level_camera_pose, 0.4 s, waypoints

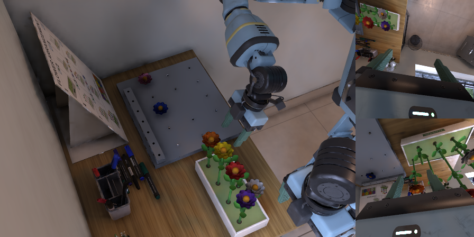R 148 971 639, -35 92 -16, 41 0 -91, 61. L 220 712 269, 0 100 0, 42 0 -91, 110. Base. Camera 1178, -1 81 58, 100 1 0
R537743410465592484541500409061 L555678317500600500542500409110 B500500500

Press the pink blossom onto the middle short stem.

R516754438465592484541500409061
